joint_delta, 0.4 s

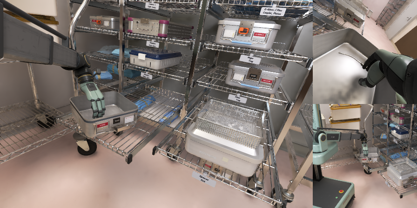R joints -74 72 147 154 -25 -100 138, 302 550 45, 1 -1 -100, 47 -88 1, 33, tips 15 23 124, 21 71 125, 4 71 125, -12 71 122. Torso joints 362. Camera 327 -160 414, 31 86 -41, 95 -29 10

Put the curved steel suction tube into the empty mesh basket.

R519478494494465482502498t500505499i500499500m500500500r500499500
